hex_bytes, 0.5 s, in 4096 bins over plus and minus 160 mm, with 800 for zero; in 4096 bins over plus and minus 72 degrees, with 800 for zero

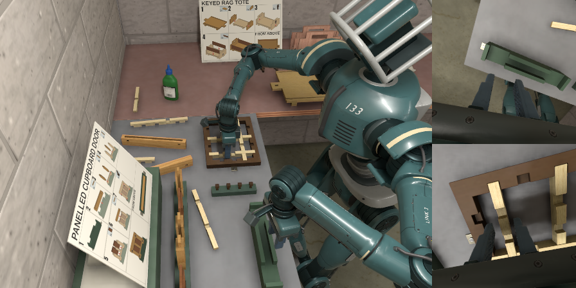R 46 990 990, 0 100 0, -8 0 100, 32. L 154 810 507, 0 100 0, -25 0 97, 32. Base. Camera 1871, 0 69 72, 100 -1 0

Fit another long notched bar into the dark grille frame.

9A631267482A84DAD1AEA800800800800800800B50800800800
